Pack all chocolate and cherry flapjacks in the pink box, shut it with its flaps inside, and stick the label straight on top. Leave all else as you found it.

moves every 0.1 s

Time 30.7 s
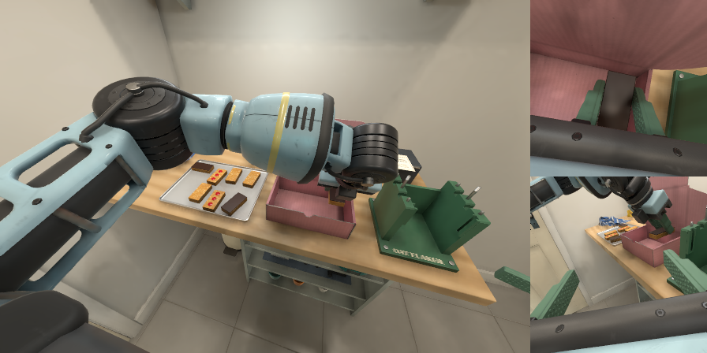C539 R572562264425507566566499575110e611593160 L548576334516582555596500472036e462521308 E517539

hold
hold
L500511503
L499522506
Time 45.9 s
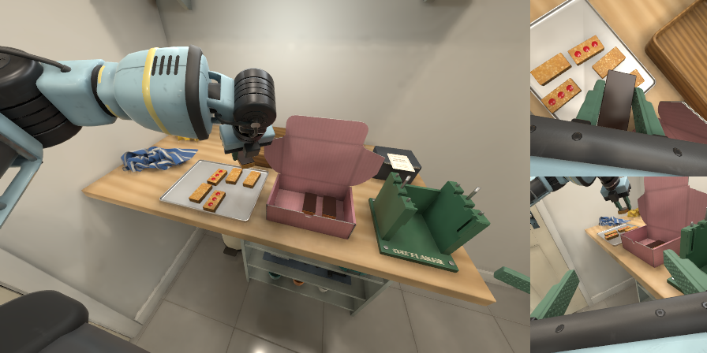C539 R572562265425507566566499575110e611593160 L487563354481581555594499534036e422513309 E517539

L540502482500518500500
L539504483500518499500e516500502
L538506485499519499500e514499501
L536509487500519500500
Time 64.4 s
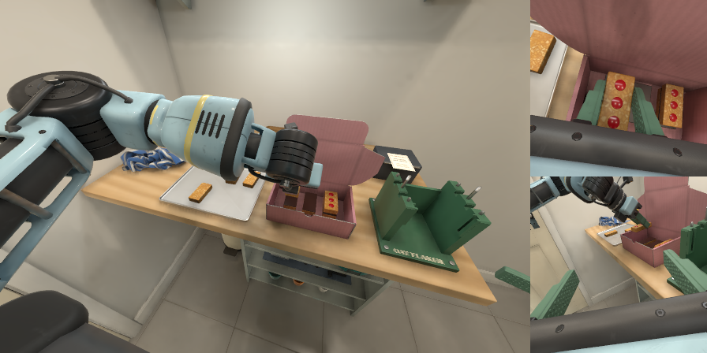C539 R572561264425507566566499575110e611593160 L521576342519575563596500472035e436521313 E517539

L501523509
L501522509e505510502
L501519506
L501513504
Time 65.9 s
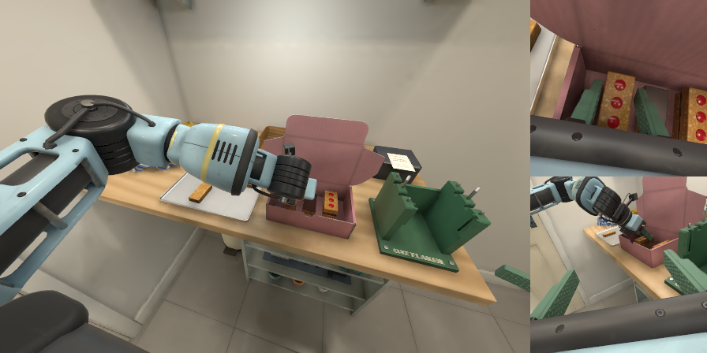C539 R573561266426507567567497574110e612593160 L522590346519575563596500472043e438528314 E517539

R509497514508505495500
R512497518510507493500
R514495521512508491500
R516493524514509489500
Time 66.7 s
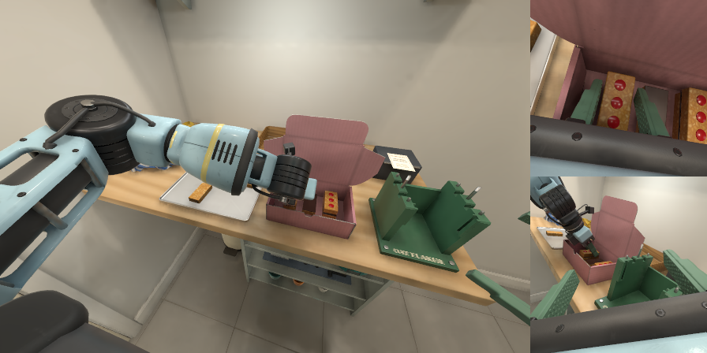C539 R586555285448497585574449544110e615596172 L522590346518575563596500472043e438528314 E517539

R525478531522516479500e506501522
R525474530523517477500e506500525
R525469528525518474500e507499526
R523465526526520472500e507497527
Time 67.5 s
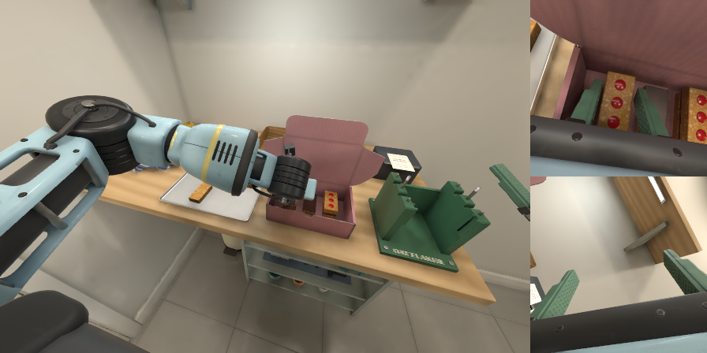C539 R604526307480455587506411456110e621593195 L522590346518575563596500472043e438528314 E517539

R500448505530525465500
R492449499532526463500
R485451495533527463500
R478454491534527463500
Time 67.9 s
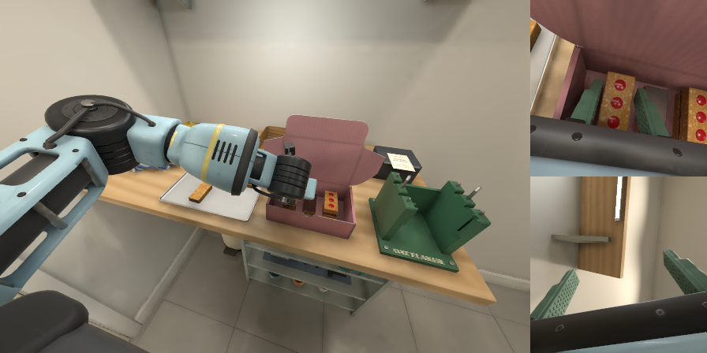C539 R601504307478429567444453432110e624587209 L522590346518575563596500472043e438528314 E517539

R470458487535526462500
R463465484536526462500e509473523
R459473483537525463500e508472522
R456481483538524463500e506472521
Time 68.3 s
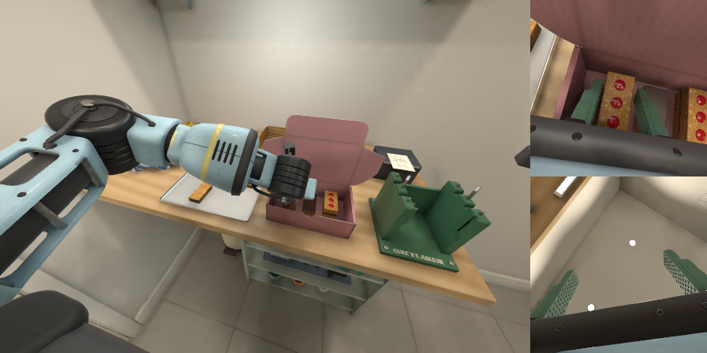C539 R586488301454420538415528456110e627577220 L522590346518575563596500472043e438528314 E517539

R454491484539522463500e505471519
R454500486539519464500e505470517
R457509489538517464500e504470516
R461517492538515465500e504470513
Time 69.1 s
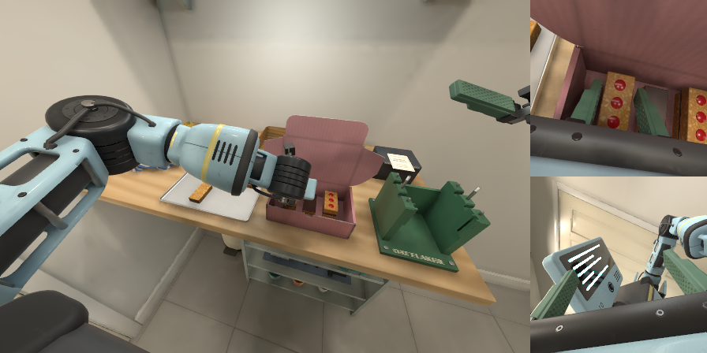C539 R556499295402482505488578562110e630552231 L522590346518575563596500472043e438528314 E517539

R497532507528503468500e501474503
R505530508525502470500e501475501
R511528509522500471500e500477501
R515525509519499472500e500476500
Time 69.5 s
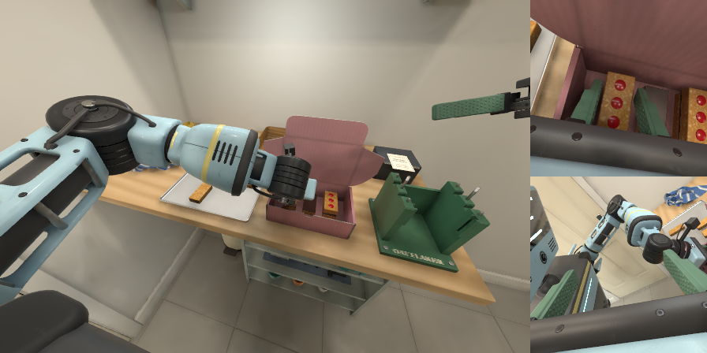C539 R557513298403525508519546587110e630541232 L522590347519575563596500472043e438528314 E517539

R518522509517499474500e500479499
R520518508514499477500e500482498
R521515506511498479500e499482500
R521512505509498481500e499485499
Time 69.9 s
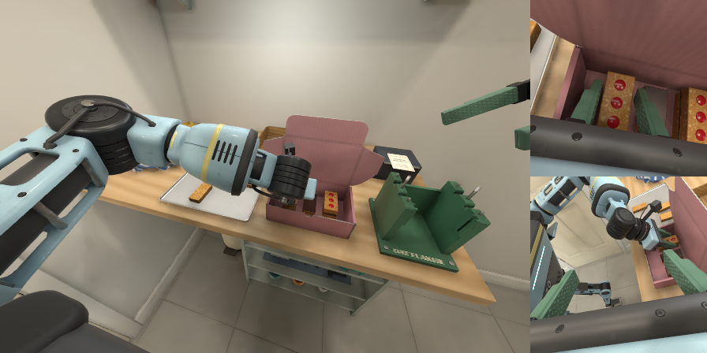C539 R566521301417554514528518594110e630533232 L522590346519575563596500472043e438528314 E517539

R519509504507499484500e499488499
R517506503505499487500e499489499
R515505502504499489500
R511503502503499492500
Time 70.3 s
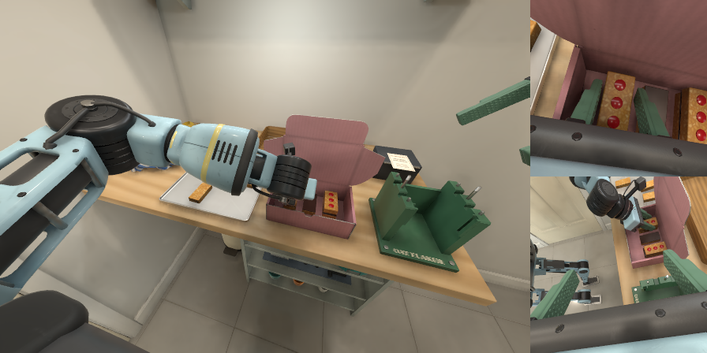C539 R573524302430569518528504596110e630528231 L522590346519575563596500472043e438528314 E517539

R507502501502500495500
hold
R501500500500500499500
hold
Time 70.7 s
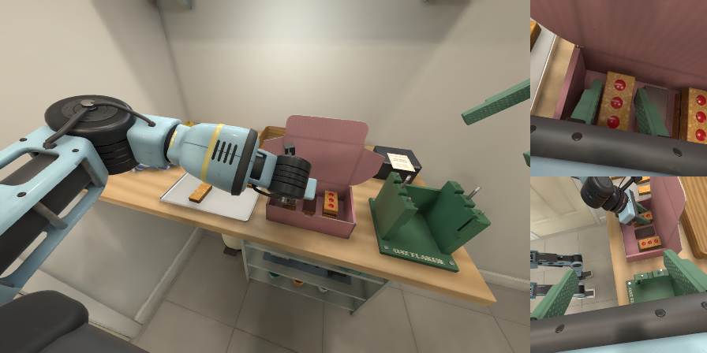C539 R575524303433572519528501596110e630527231 L522590346519575563596500472043e438528314 E517539

hold
hold
R501505507500500500460 L499490498
R502511516500500500460 L499479494500500500460
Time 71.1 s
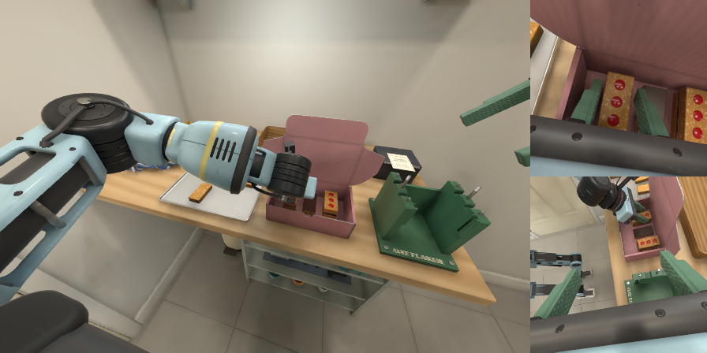C539 R576526305433572519528501596095e630528232 L522587346518575563596500472043e437527314 E517539

R504518526500500500460 L498468490500501500460
R506522532500500500460 L498461487500503500460e492477495
R507525536500500500460 L502454487500506499500e490472493
R507526538501500500471 L506452488500510499500
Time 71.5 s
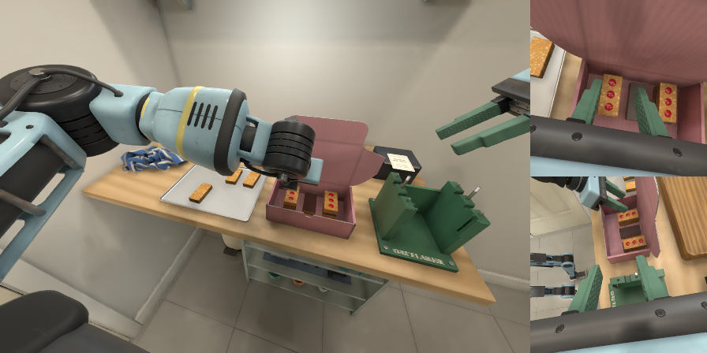C539 R578535319433572518528501596037e626530240 L522570340523575562594499466041e434518312 E517539

R506529538 L510451490500514499500
R505530537 L513452492501515498466
R501529533 L516452494501516498500
R498527527 L519453496501517498500e499485494
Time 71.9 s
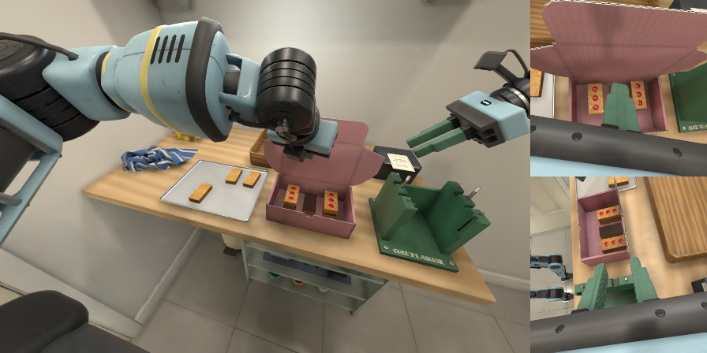C539 R580548333433572518527501596030e618534250 L528549337538574555584498445000e430511309 E517539

R496521519 L523454500501517498500e505487495
R496514513 L527456504501517499500e511490496
R498506507 L530461511502516499500
L531468517503516499500
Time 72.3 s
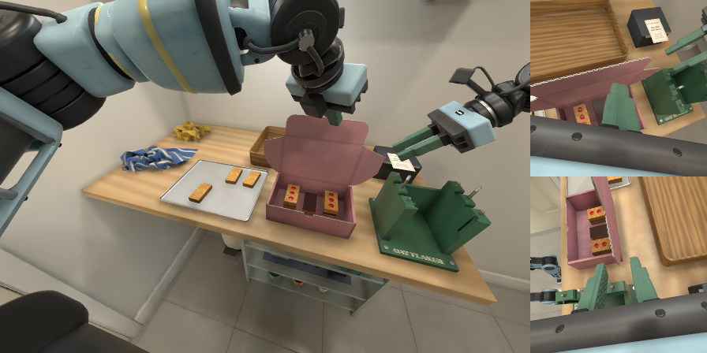C539 R578553338433572519528501596030e614536254 L540531340552572546568498427000e435506308 E517539

L530482524503514499500
L527495528502511499500
L519503525502507500500
L512505517502504500500
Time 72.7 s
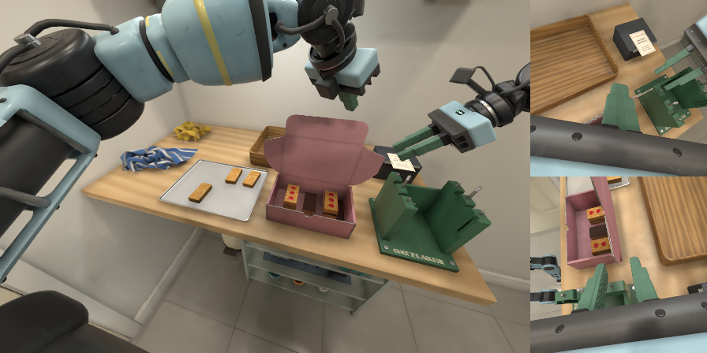C539 R578553338433572519528501596030e614536254 L550528350558571540556500417000e445510308 E517539

L505503508
hold
hold
hold
R494506499499501500500
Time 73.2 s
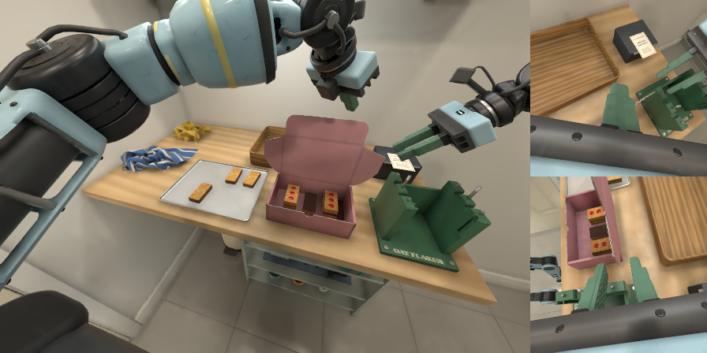C539 R578553338433572519528500596030e614536254 L550529351558571540556500417000e447511309 E517539

R488511498
R484515500
R484516502e500505501 L500501501
R485516504 L501509504
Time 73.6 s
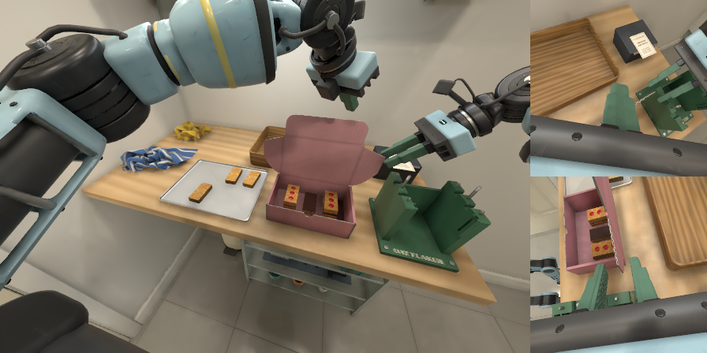C539 R572558338433572519529501596030e615539254 L550529351558571540556501417000e447511309 E517539

R488513503500500500470 L501517505499501500500
R493508502 L499521496
L495519484
L493516475
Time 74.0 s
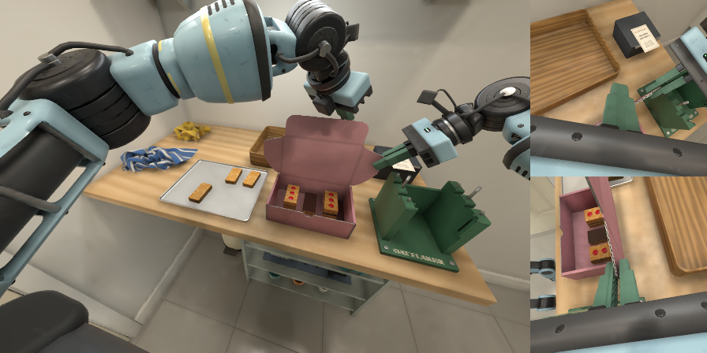C539 R569562339433572519528501596002e614540254 L550537350559571539555500417000e444514310 E517539

L492515472
L493522476500500500500e486500501
R500499500499500501500 L495527483
L498532493
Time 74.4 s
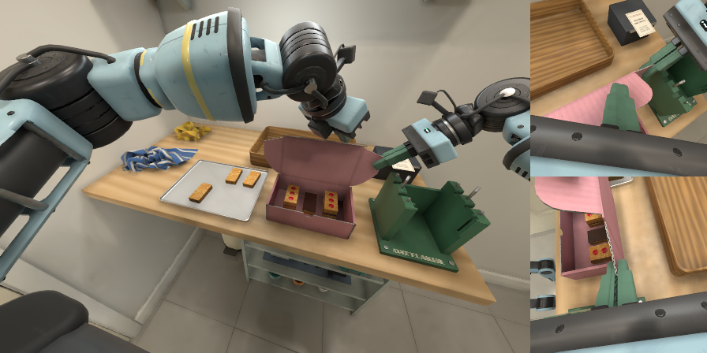C539 R569562339433572519528501596001e614541254 L547545340560570539555500417000e438515311 E517539

L501533501
L503527507
L502520506
L499511496
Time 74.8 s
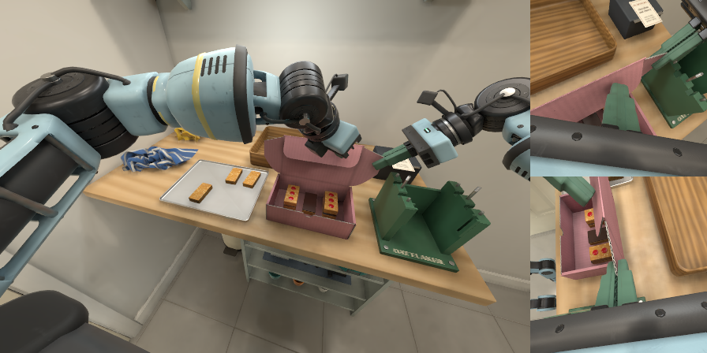C539 R569562339433572519529502596001e614541254 L547554341560570539555500417000e438520313 E517539

L494505482
R499499500500500500500 L485493470499502501500
L475482466499505500500e472486495
L467474474499510499500
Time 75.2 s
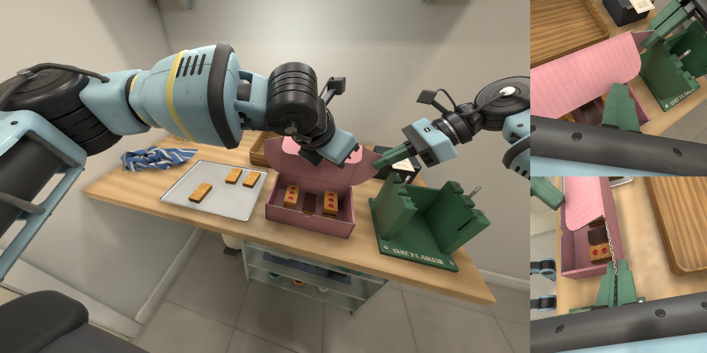C539 R569562339433572519529502596001e614540254 L541552330560571537552499415000e431517312 E517539

R500500500 L461470487499514499530
L458470502499516500500
L457473513499517500500
L458479523499518500500
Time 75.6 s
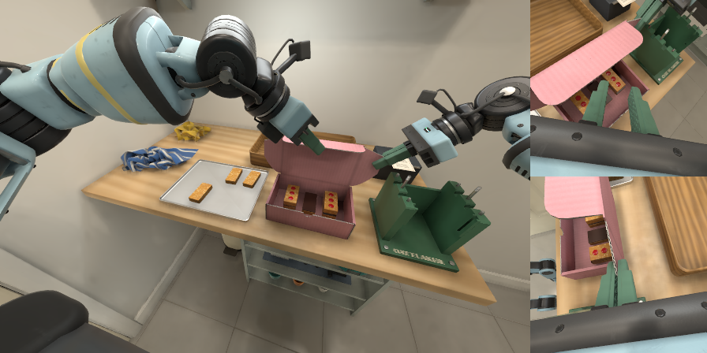C539 R569562339433572519529502596001e614540254 L524540329567571522533498405030e412518309 E517539

L460486531500519500500
L463494536500519500500
L465501539500519500500
L469510540500519500500
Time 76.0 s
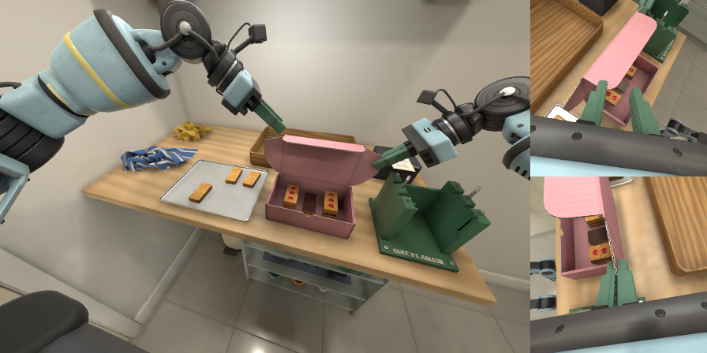C539 R569562339433572519529502596001e614540254 L508537344571571502505497400030e406526308 E517539

L473518539501519500500
L481528534502518501500
L488534528502516501500
L494531519501512501500
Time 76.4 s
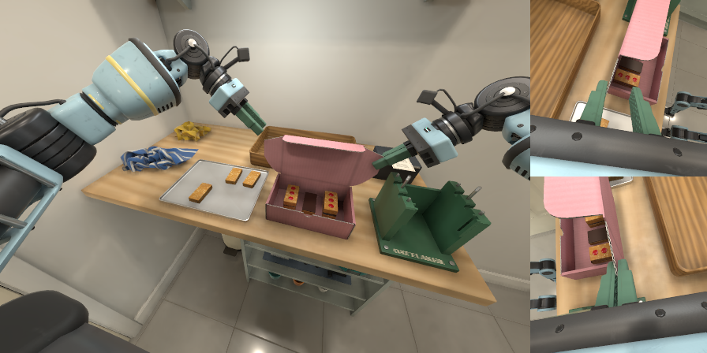C539 R569562339433572519529502596001e614540254 L499547358568571484479498402030e414533312 E517539

L497521512501508501500
L499510505
hold
hold
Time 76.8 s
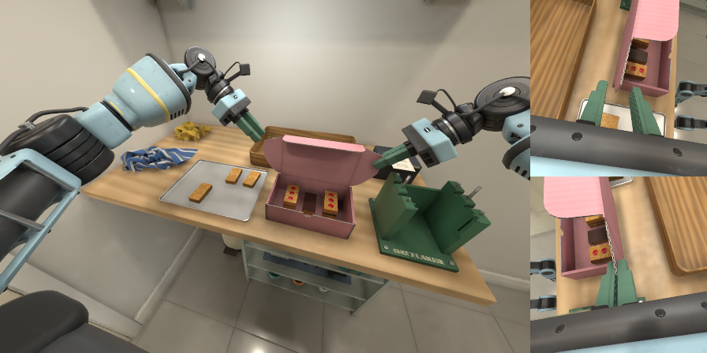C539 R569562339433572519529502596001e614540254 L498553362566572479472498404030e418535313 E517539

L500500500500500500500
hold
L500501500
L503505501498501500500
L507511501497502501500
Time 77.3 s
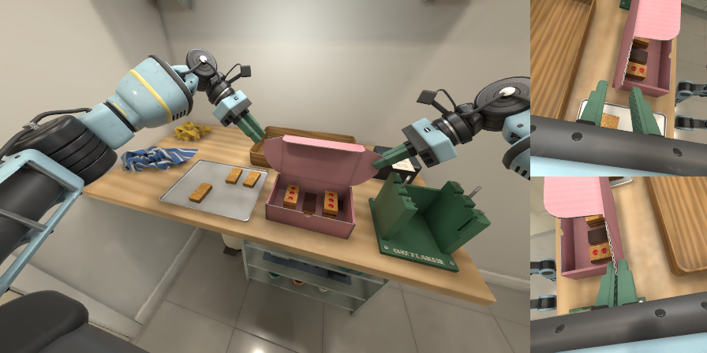C539 R569562339433572519529502596001e614540254 L499554362566571477471497404030e419535313 E517539

L512515499e510502502
L514515496
L512513495
L509511496499500500500
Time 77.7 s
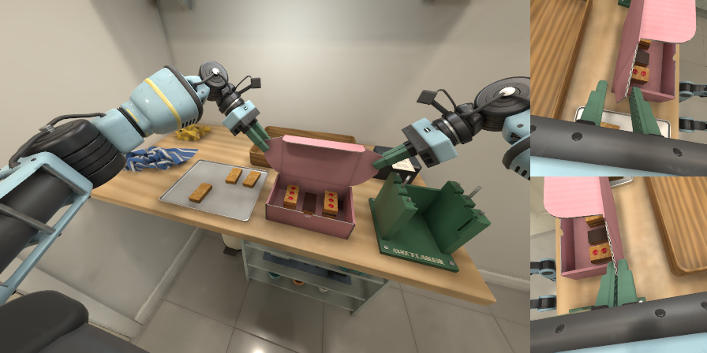C539 R569562339433572519529502596001e614540254 L504560360565572476470495405030e422537314 E517539

L505507498
hold
hold
L500499500501500500470
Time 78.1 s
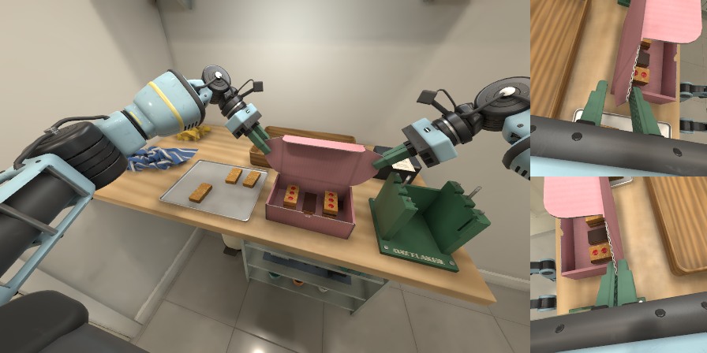C539 R569562339433572519529502596001e614540254 L505562360565572475470495405029e423538314 E517539

hold
L500500500500500500500
hold
hold
hold
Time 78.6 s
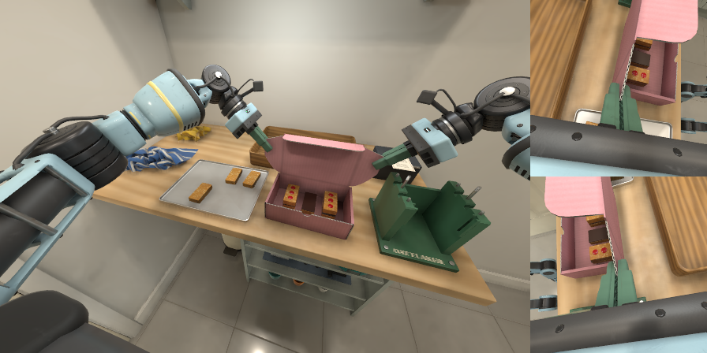C539 R569562339433572518529503596001e614540254 L505562360565572476470496405002e422538314 E517539

L500500500499499500500
R500500499501504500500 L500500499499496501500
R499500498501508500500 L499500498499492501500
R498499496501512500500 L499500496499488501500
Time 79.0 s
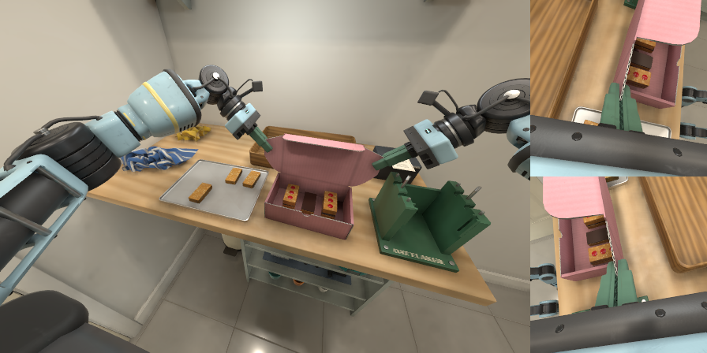C539 R569562338435572523536503593001e616541252 L505562360567572482478496403002e419538314 E517539

R498499496501515499500 L499500495499484501500
R498499495501517499500 L499500494499482501500
R497500495501518500500 L500500494499482501500
R497500496501518500500 L500499494499482502500
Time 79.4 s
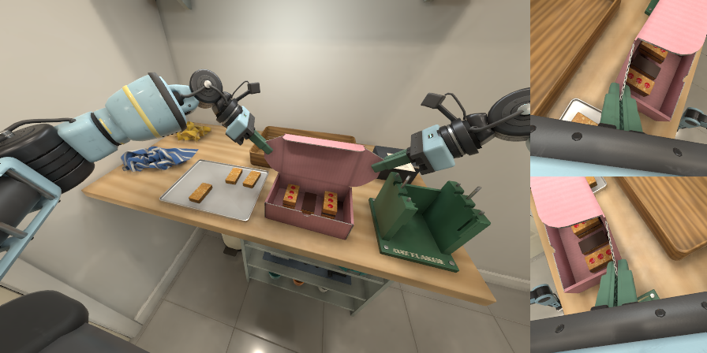C539 R568562336443572539559502581001e623541245 L505562357569573500504496400002e409538311 E517539

R497500496500518500500 L500499494499482502500
R496499496500518499500 L501500494499482501500
R496500496501518499500 L501500494499482501500
R495500497501518499500 L502499494498482502500e494484496
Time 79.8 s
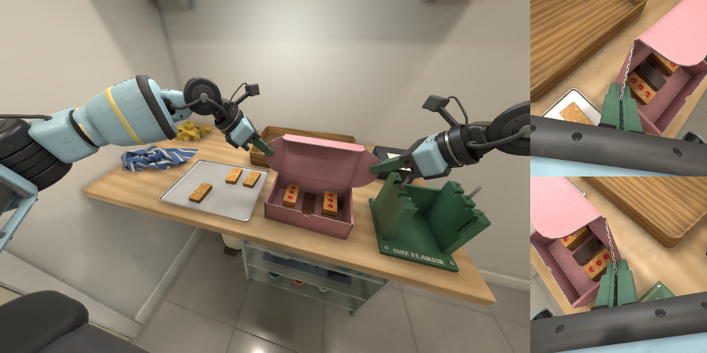C539 R566562334456573553578502562001e626538240 L505561355566573518530497405002e403534308 E517539

R495500497500518500500 L502499494498482502500e497483497
R495500497500518500500 L503500494499482502500e499487498
R495500498500518499500 L503500494499482501500
R495500498500518499500 L504500495498482501500
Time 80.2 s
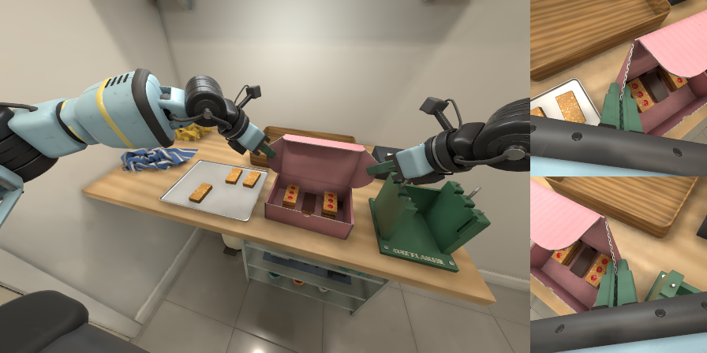C539 R564562333473573562592502538001e626535239 L506561353558574535555497416002e402529307 E517539

R495501498500518499500 L504500495498482501500
R494501499501518499500e493492509 L504500495499482502500
R494501500500518499500e491489511 L504500495499482502500
R494501500500518500500 L505500496498482501500
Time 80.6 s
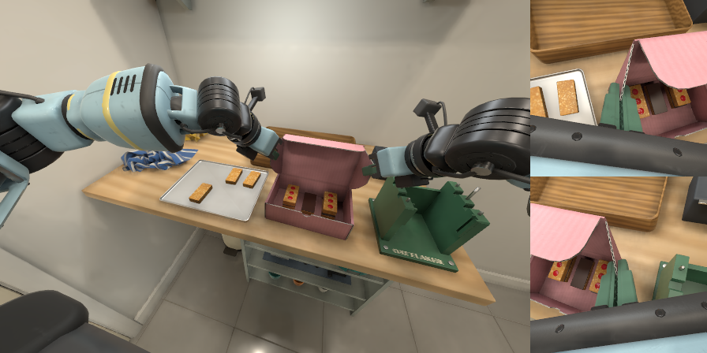C539 R562562333491573567599501512001e623531243 L508562351545574550575499434002e407525308 E517539

R494501500500518499500 L505501496498482501500
R494501500500518499500 L505500496499482501500
R494501500501518500500 L505500496499482501500
R495501500501518500500 L506500497499483500500e526491504
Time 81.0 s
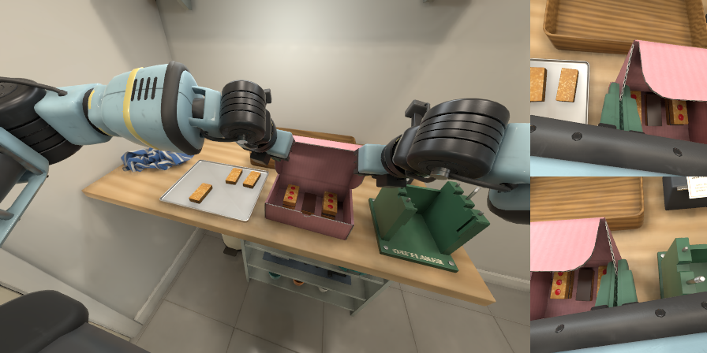C539 R559562333510573568599501485001e617529250 L510561349529574561590500457002e416522310 E517539

R494502500502517499500 L505501496500483500500e523492503
R494503498505515498500 L503503494504485499500e520494502
R495505496509511498500 L502504492508488497500
R496507493512506497500 L500506490512494496500
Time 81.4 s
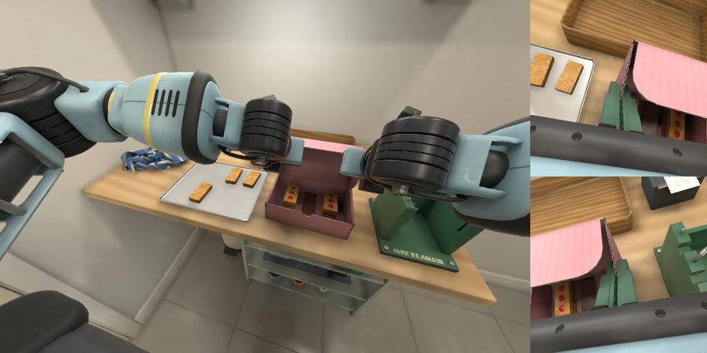C539 R557562331526565571594501465001e611528256 L511562347518567572597500477002e424519311 E517539

R497508492513502496500 L498507489515498495500
R498509491514500496500e502507499 L496508489516500495500e498505501
R498509491515500496500 L497509490517501495500e501509502
R498510491516500495500 L497510490517500495500
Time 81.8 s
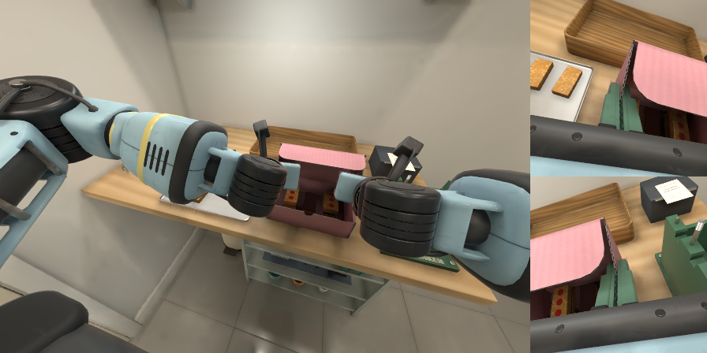C539 R555565327530545584594502465001e611531256 L510565342522545586597498476002e424521312 E517539

R498510491515500495500e498512503 L497511491516500495500
R498509492513500496500e495499504 L498510492514500496500
R496508494511500497500e485474509 L499509493512500496500e515498501
R497507495510500497500e473453511 L499508494510500497500e525477497
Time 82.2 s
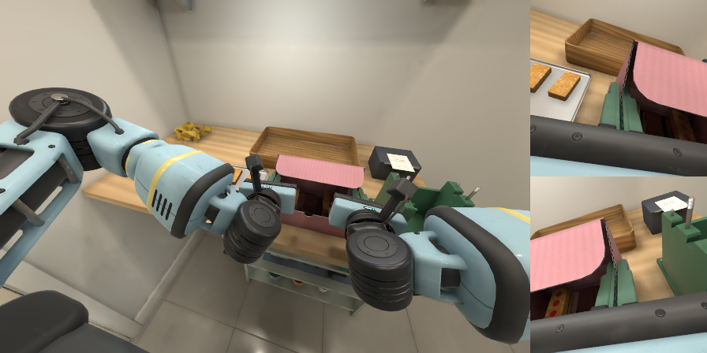C539 R554569324533525591594504465001e608530259 L509569339524524594597496476002e429525313 E517539

R498506496507500498500e469452511 L499507495508500498500e530466493
R499503498505500499500e473465507 L499505497505500498500e526470493
R500502499 L500503499502500499500e515483495
L500501500
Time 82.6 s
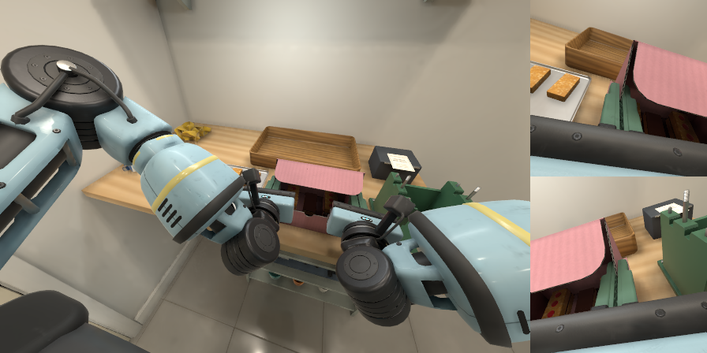C539 R554571323533517593594504466001e598516262 L508570338525517595597495476002e439514311 E517539

R500500500499500500500
hold
L500501500500500500525
hold
hold
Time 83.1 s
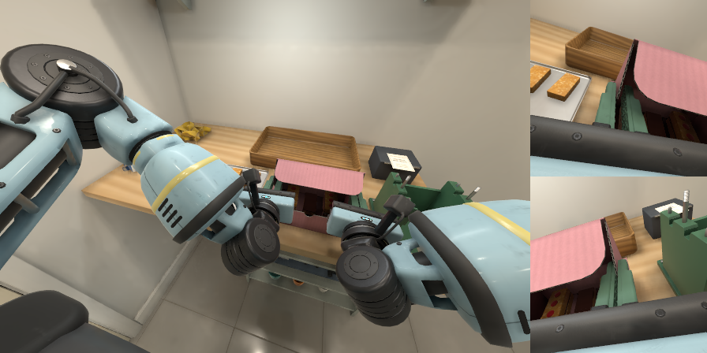C539 R554571323533518593594504466001e598516262 L508571338525517595597496476016e439514311 E517539

hold
R500500500 L499499498499500500500
L495498489496500501500
L493497482493500503500
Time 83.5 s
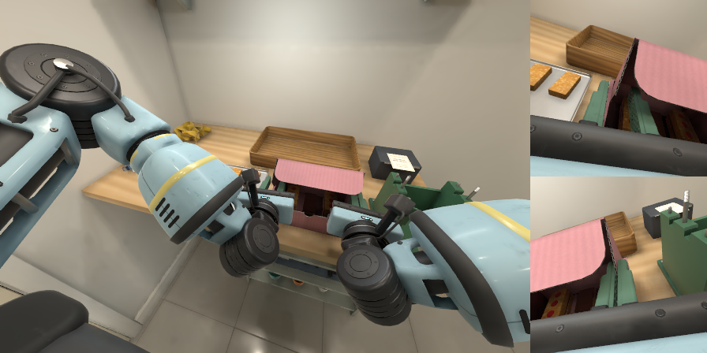C539 R554571323533518593594504466001e598516262 L508570336525520595597495476027e438514311 E517539

L493497479488500504500e490487495
L494497479485500505500e487484494
L495496481483500505500e485484493
L495496483483500505474e484488494
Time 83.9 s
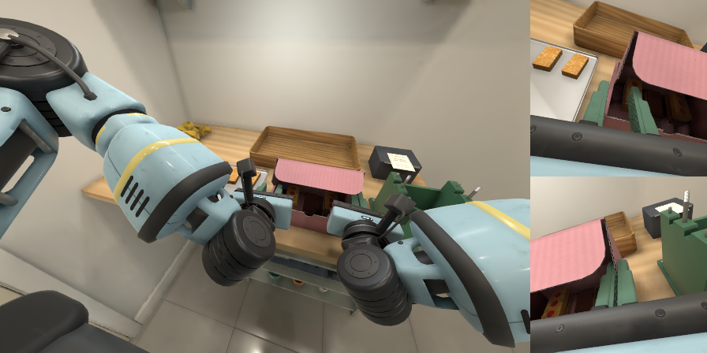C539 R554571323533518593594504466001e598516262 L505569327523540589597497476027e433507308 E517539

L496495483483502505500e479497497
L499492485485504505500e477501499
L504485491490510504500e475499496
L509478496495515503500e472500496
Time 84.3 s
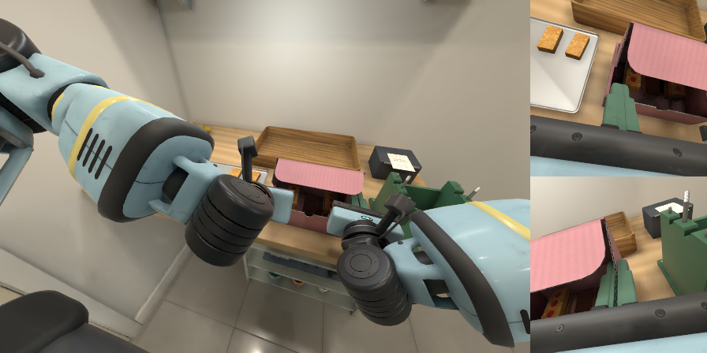C539 R554571323533518593594504466001e598516262 L504565321525559577595499470000e424506307 E517539

L511476501498518502500e472504496
L512478504499518502500e475505496
L514480507498518502500e479509498
L516481510498518502500e483511500
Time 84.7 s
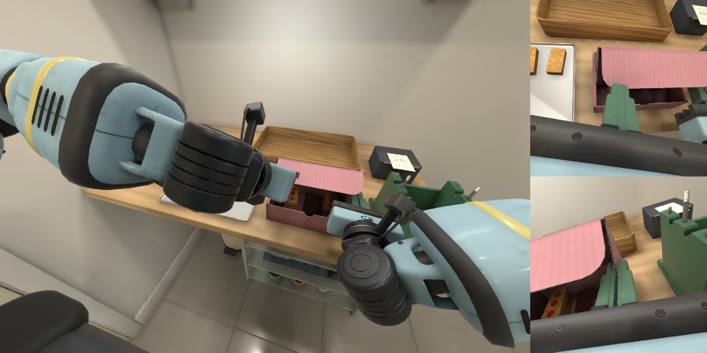C539 R554571323533518593594504466001e598516262 L510555322542563566584501446000e413509306 E517539

L516484513499518502500
L516487514499518502500
L517489514499519502500
L517491515499519502500
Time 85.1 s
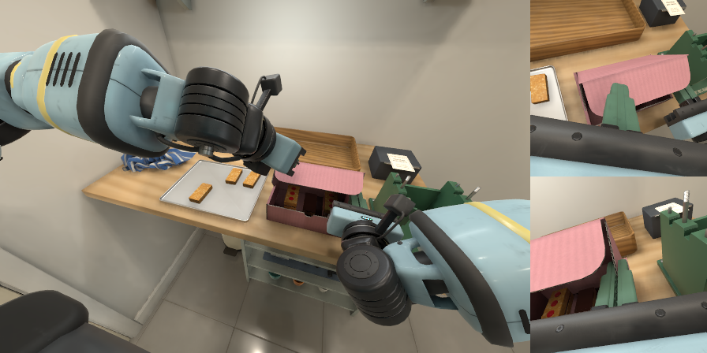C539 R554571323533518593594504466001e598516262 L517550328555566551566502425000e410512306 E517539

L517494516499518502500
L517497516499518502500
L516499516499518502500e509506505
L515501515499518502500
